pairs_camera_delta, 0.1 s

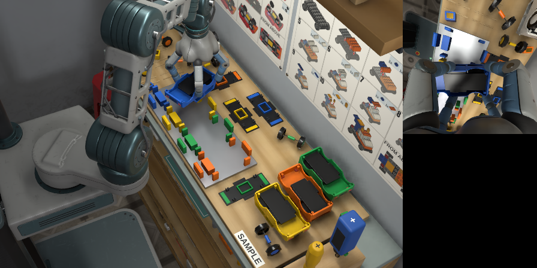R -10 -158 1421, 1 63 78, 100 -4 3, 91, tips 0 -54 156, 55 0 157, 0 56 157, -56 0 157. Base. Camera 1135, 0 -63 -78

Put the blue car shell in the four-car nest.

position x=-31 y=-22 z=+18 rotation rx=+0.0 ry=+8.1 rz=+10.8 grip=-15 thumb thumb_x=+0 thumb_y=+27 thumb_z=-6 index index_x=-43 index_y=+1 index_z=-14 middle middle_x=+0 middle_y=-45 middle_z=-15 ring ring_x=+45 ring_y=+0 ring_z=-15 | base forward=+0 left=+0 turn_left=+0.0
